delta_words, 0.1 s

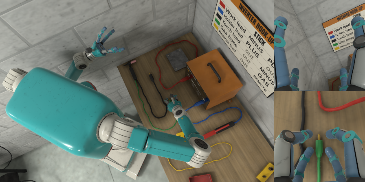R 5 1253 415, -26 69 68, 84 51 -19, 36, tips 0 -25 123, 24 0 123, 0 24 123, -25 0 123. L -250 811 598, 90 -30 31, 21 -31 -92, 126, tips 0 73 123, 73 0 123, 0 -73 123, -73 0 123. Base. Camera 1291, -16 92 36, 99 17 0

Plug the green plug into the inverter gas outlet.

R down 13 near 2 ccw 1 open 1t500500499i501500500m500501500r499500500 L right 0 tipaway 0 B500500500
